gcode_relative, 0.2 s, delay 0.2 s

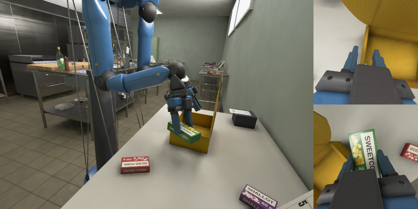R 472 -211 125, 29 -18 -94, -48 -88 2, 58. L 477 103 115, 59 0 -81, 1 -100 0, 38. Base. Camera 577 -750 400, -37 87 -32, 91 40 5

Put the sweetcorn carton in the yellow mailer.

T1 G91 G1 X10.9 Y46.8 Z-3.7 A0.0 B-1.9 C11.3 S51.3
